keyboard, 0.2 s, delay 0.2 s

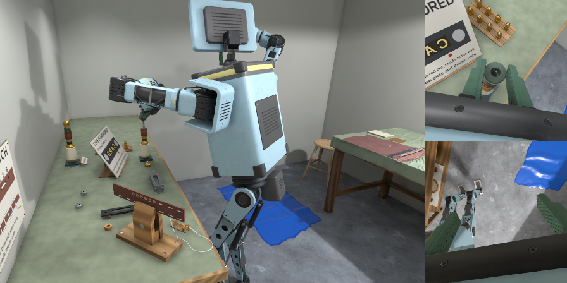R 85 83 1736, 0 100 0, 54 0 84, 110. L -375 365 1450, -56 71 43, 62 1 79, 30. Base. Camera 625, 1 33 94, 100 -2 0

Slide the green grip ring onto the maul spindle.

L> f6 x12
